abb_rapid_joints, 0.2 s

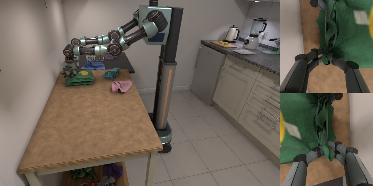R joints 52 -12 35 4 -72 4, 700 -59 73, 22 24 -95, 97 4 24, 4, tips 0 -11 144, 12 10 146, -12 10 145. L joints 51 -11 37 5 -74 3, 699 72 73, 22 -23 -95, -97 3 -23, 2, tips 0 9 144, 12 -10 146, -12 -9 145. Torso joints 741. Base. Camera 373 1306 632, -17 -85 -50, -99 16 5
T_ROB_R: MoveAbsJ [52.1,-11.9,34.6,4.5,-72.1,3.7], vmax, fine, tool0;
T_ROB_R: g_MoveTo 3.6;
T_ROB_R: Set_thumb [0.0,-10.7,144.1];
T_ROB_R: Set_index [11.5,10.4,145.9];
T_ROB_R: Set_middle [-11.5,9.6,145.5];
T_ROB_L: MoveAbsJ [51.1,-10.8,36.7,5.1,-73.7,3.4], vmax, fine, tool0;
T_ROB_L: g_MoveTo 1.9;
T_ROB_L: Set_thumb [0.0,9.4,143.7];
T_ROB_L: Set_index [11.5,-10.5,146.0];
T_ROB_L: Set_middle [-11.5,-8.6,145.3];
Set_torso [740.9];
Set_base [0.0,0.0,0.0];

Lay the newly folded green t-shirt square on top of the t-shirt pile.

T_ROB_R: MoveAbsJ [51.2,-12.1,36.0,4.3,-71.2,3.4], vmax, fine, tool0;
T_ROB_R: g_MoveTo 32.5;
T_ROB_R: Set_thumb [0.0,-26.7,145.1];
T_ROB_R: Set_index [11.5,25.4,145.9];
T_ROB_R: Set_middle [-11.5,25.6,146.5];
T_ROB_L: MoveAbsJ [50.3,-11.0,38.4,4.3,-72.9,3.8], vmax, fine, tool0;
T_ROB_L: g_MoveTo 32.6;
T_ROB_L: Set_thumb [0.0,26.4,145.6];
T_ROB_L: Set_index [11.5,-25.5,147.0];
T_ROB_L: Set_middle [-11.5,-25.6,147.3];
Set_base [0.1,0.0,0.0];
